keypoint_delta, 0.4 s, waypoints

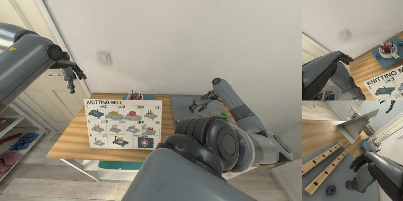R 326 541 493, -1 99 12, -100 0 -3, 37, tips 17 20 123, 26 74 124, 6 73 124, -13 40 67. L -347 257 406, -1 100 0, 15 0 -99, 96, tips 17 13 122, 29 -106 123, 6 -107 125, -18 -107 121. Base. Head -58 42. Camera 1422, 0 67 74, 100 0 0

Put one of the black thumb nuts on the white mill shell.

R549534476500499505500499505t500500500i500499500m500499500r500500500 L500500500 B500500500
